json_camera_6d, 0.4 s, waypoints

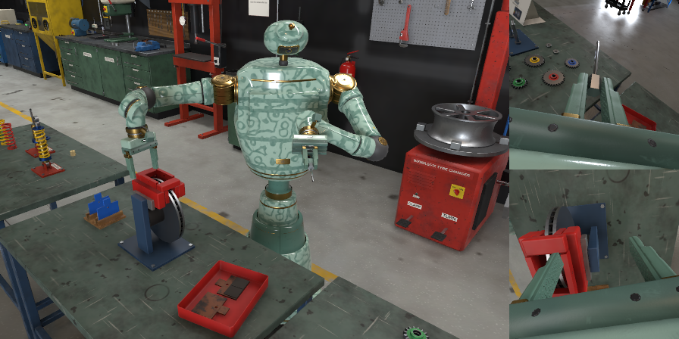R -371 1 1366, 7 93 37, -58 34 -74, 86. L 172 -15 1245, -6 69 -72, -100 -3 5, 18. Base. Camera 960, 0 -91 -42
{"right": {"position": [-0.371, 0.001, 1.366], "rotation": [0.811, 0.167, -0.561, -0.581, 0.339, -0.740], "gripper": 0.086}, "left": {"position": [0.172, -0.015, 1.245], "rotation": [-0.015, -0.727, -0.687, -0.998, -0.028, 0.050], "gripper": 0.018}, "base": [0.000, 0.000, 0.000]}

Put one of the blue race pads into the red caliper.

{"right": {"position": [-0.371, 0.001, 1.366], "rotation": [0.811, 0.167, -0.561, -0.581, 0.339, -0.740], "gripper": 0.086}, "left": {"position": [0.172, -0.014, 1.246], "rotation": [-0.014, -0.727, -0.687, -0.998, -0.028, 0.050], "gripper": 0.000}, "base": [-0.059, -0.059, -0.017]}
